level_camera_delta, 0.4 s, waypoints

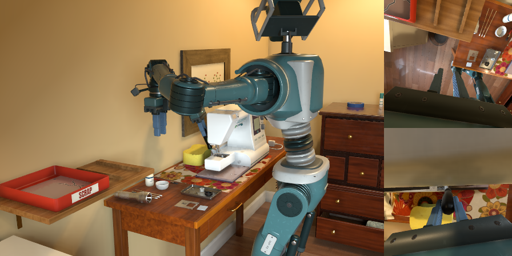R 58 437 1912, 33 95 -1, -31 10 -95, 25. L -112 287 1286, 0 100 1, 48 0 88, 24. Base. Camera 1382, 0 21 98, 100 2 0

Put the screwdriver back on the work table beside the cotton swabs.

R499500502467403501475 L500500500500500500501 B500500500
